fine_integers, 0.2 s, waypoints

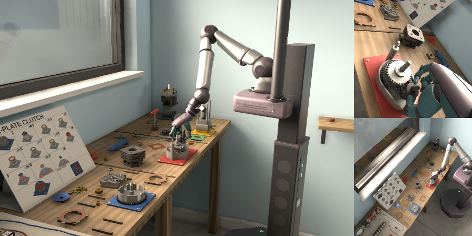R 353 269 67, -5 1 -100, 64 76 -2, 17, tips 19 24 107, 20 67 109, 6 45 63, -10 42 56, -22 42 51. Base. Camera -559 1616 618, 55 -79 -26, -82 -57 1
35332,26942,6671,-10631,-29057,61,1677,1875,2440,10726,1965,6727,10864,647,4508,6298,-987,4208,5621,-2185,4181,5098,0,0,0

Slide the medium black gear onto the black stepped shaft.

35397,26923,6051,-10640,-29062,50,161,1960,4684,9626,2140,4537,9569,647,4510,6290,-1036,4156,5684,-2150,4183,5084,23,-4,2
